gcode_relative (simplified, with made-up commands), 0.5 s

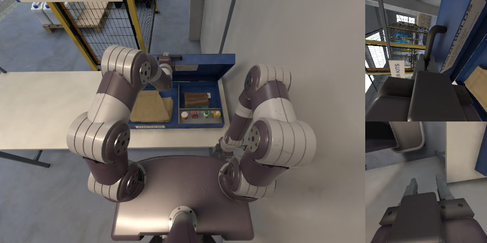R 224 -211 966, -1 0 -100, 100 1 -1, 50. L 649 78 1243, 98 0 -20, -20 1 -98, 14. Base. Head 0 62. Camera 8 -2 1747, 47 0 -88, 0 -100 0

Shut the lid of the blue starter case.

T2 G91 G1 X-62.4 Y-0.6 Z-39.7 A-0.2 B5.2 C0.0 S9.7
